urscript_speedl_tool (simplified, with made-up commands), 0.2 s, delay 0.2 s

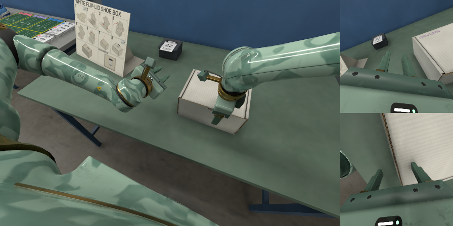R 172 384 277, 8 98 17, 41 -19 90, 78. L -27 339 426, 45 30 84, 69 49 -54, 31. Base. Head 25 55. Camera 504, 0 82 57, 100 0 0

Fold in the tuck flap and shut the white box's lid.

right: speedl(in_tool([0.000, 0.000, 0.000, 0.00, 0.00, 0.00]), a=5)
right: rq_move(74)
left: speedl(in_tool([0.000, 0.000, 0.000, 0.00, 0.00, 0.00]), a=5)
left: rq_move(183)
set_base([0.000, 0.000, 0.00])
set_head([0.00, 0.00])
